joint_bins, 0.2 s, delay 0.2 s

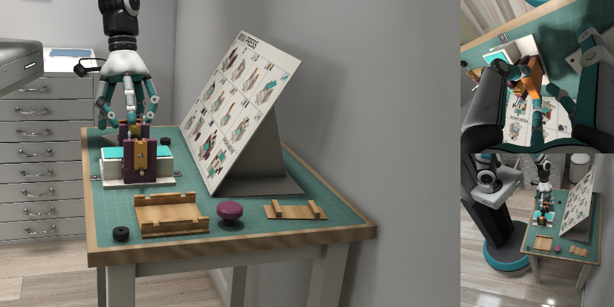R joints -40 16 138 -35 37 36, 366 148 88, 16 -32 -93, 82 56 -5, 41, tips 0 -30 146, 89 -29 145, 14 19 144, -19 26 147, -89 -29 145. Torso joints 654. Base. Camera 594 -854 411, -1 94 -35, 100 3 7

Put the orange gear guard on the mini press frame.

139 126 130 144 120 103 43 128 128 128 128 128 128 128 128 128 128 128 128 128 128 128 128 128 128 128
